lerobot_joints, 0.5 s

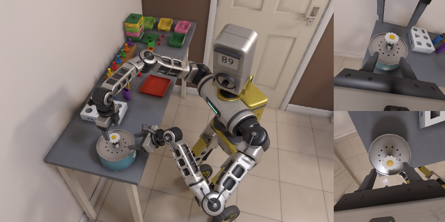R joints 117 14 -113 57 -60 92 -98, 548 -109 190, 0 0 -100, -68 -73 0, 74. L joints 61 24 -56 120 40 -74 36, 474 -40 156, 62 -58 -53, -68 -73 -1, 58. Torso joints 357. Base. Camera 613 613 1044, -28 -62 -73, -91 42 0
{"right_j1.pos": 117.2, "right_j2.pos": 13.8, "right_j3.pos": -112.6, "right_j4.pos": 57.4, "right_j5.pos": -59.6, "right_j6.pos": 92.3, "right_j7.pos": -98.3, "right_grip.pos": 67, "left_j1.pos": 61.1, "left_j2.pos": 23.7, "left_j3.pos": -55.8, "left_j4.pos": 119.8, "left_j5.pos": 39.9, "left_j6.pos": -73.9, "left_j7.pos": 35.7, "left_grip.pos": 53, "t1.pos": 357.1, "forward.pos": 0.0, "left.pos": 0.0, "turn_left.pos": 0.0}

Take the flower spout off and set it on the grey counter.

{"right_j1.pos": 115.7, "right_j2.pos": 15.2, "right_j3.pos": -114.1, "right_j4.pos": 61.2, "right_j5.pos": -60.3, "right_j6.pos": 88.4, "right_j7.pos": -88.7, "right_grip.pos": 67, "left_j1.pos": 59.6, "left_j2.pos": 18.9, "left_j3.pos": -58.5, "left_j4.pos": 110.2, "left_j5.pos": 36.2, "left_j6.pos": -67.6, "left_j7.pos": 33.2, "left_grip.pos": 53, "t1.pos": 357.1, "forward.pos": -0.2, "left.pos": 0.0, "turn_left.pos": 0.0}
